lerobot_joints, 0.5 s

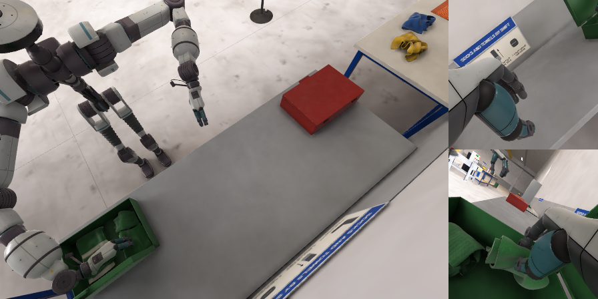R joints 93 39 -93 54 -21 69 78, 818 -195 905, 0 49 -87, 0 87 49, 2, tips 23 45 154, 33 70 155, 5 66 155. L joints 126 107 -118 133 57 -31 24, 519 443 1025, 30 -7 -95, -92 25 -31, 48, tips 21 -24 154, 30 -92 155, 6 -93 155. Torso joints 499. Base. Camera 1151 234 1988, -38 19 -90, 58 81 -7
{"right_j1.pos": 93.2, "right_j2.pos": 38.6, "right_j3.pos": -93.0, "right_j4.pos": 53.5, "right_j5.pos": -21.5, "right_j6.pos": 68.7, "right_j7.pos": 77.9, "right_grip.pos": 2, "right_thumb_x.pos": 23.5, "right_thumb_y.pos": 45.1, "right_thumb_z.pos": 153.7, "right_index_x.pos": 33.2, "right_index_y.pos": 69.5, "right_index_z.pos": 154.8, "right_middle_x.pos": 5.3, "right_middle_y.pos": 66.2, "right_middle_z.pos": 154.7, "left_j1.pos": 125.5, "left_j2.pos": 107.4, "left_j3.pos": -118.0, "left_j4.pos": 132.7, "left_j5.pos": 57.4, "left_j6.pos": -30.6, "left_j7.pos": 24.1, "left_grip.pos": 41, "left_thumb_x.pos": 21.4, "left_thumb_y.pos": -23.7, "left_thumb_z.pos": 153.7, "left_index_x.pos": 29.7, "left_index_y.pos": -92.3, "left_index_z.pos": 154.8, "left_middle_x.pos": 6.3, "left_middle_y.pos": -92.7, "left_middle_z.pos": 154.7, "t1.pos": 498.9, "forward.pos": 0.0, "left.pos": 0.0, "turn_left.pos": 0.0}

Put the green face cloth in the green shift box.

{"right_j1.pos": 92.2, "right_j2.pos": 38.5, "right_j3.pos": -92.6, "right_j4.pos": 50.9, "right_j5.pos": -21.3, "right_j6.pos": 70.7, "right_j7.pos": 76.0, "right_grip.pos": 0, "right_thumb_x.pos": 24.9, "right_thumb_y.pos": 79.0, "right_thumb_z.pos": 138.9, "right_index_x.pos": 29.3, "right_index_y.pos": 48.7, "right_index_z.pos": 145.5, "right_middle_x.pos": 6.2, "right_middle_y.pos": 54.8, "right_middle_z.pos": 148.8, "left_j1.pos": 125.5, "left_j2.pos": 107.4, "left_j3.pos": -118.0, "left_j4.pos": 132.7, "left_j5.pos": 57.4, "left_j6.pos": -30.6, "left_j7.pos": 24.1, "left_grip.pos": 41, "left_thumb_x.pos": 21.4, "left_thumb_y.pos": -23.2, "left_thumb_z.pos": 153.6, "left_index_x.pos": 29.8, "left_index_y.pos": -93.0, "left_index_z.pos": 154.9, "left_middle_x.pos": 6.3, "left_middle_y.pos": -92.8, "left_middle_z.pos": 154.7, "t1.pos": 498.9, "forward.pos": 0.0, "left.pos": 0.2, "turn_left.pos": 0.0}
